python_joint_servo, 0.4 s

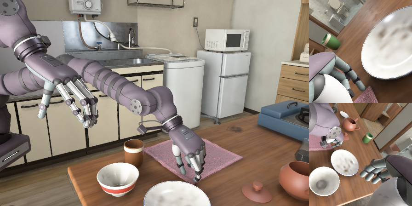R joints -27 10 4 112 -52 45 58, 576 -76 243, 0 0 -100, 100 0 0, 114, tips 15 -24 137, 21 109 141, 4 109 141, -13 110 136, -28 111 118. L joints -2 65 20 51 -39 32 -19, 862 90 22, 18 12 -98, -76 64 -6, 19, tips 15 -17 140, 15 -66 140, 7 -35 80, -9 -32 70, -22 -32 63. Torso joints 332. Camera 893 -524 442, -22 93 -30, 97 23 1
right.servo_j([-0.470, 0.178, 0.073, 1.947, -0.907, 0.782, 1.013])
right.gripper.move(0.114)
right.move_thumb(0.015, -0.024, 0.137)
right.move_index(0.021, 0.109, 0.141)
right.move_middle(0.004, 0.109, 0.141)
right.move_ring(-0.013, 0.110, 0.136)
right.move_little(-0.028, 0.111, 0.118)
left.servo_j([-0.035, 1.130, 0.346, 0.891, -0.680, 0.567, -0.328])
left.gripper.move(0.019)
left.move_thumb(0.015, -0.017, 0.140)
left.move_index(0.015, -0.066, 0.140)
left.move_middle(0.007, -0.035, 0.080)
left.move_ring(-0.009, -0.032, 0.070)
left.move_little(-0.022, -0.032, 0.063)
torso.move(0.332)

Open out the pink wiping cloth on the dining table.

right.servo_j([-0.469, 0.180, 0.073, 1.945, -0.906, 0.782, 1.011])
left.servo_j([-0.027, 1.137, 0.347, 0.899, -0.679, 0.552, -0.337])
left.gripper.move(0.017)
left.move_thumb(0.015, -0.020, 0.140)
left.move_index(0.015, -0.064, 0.140)
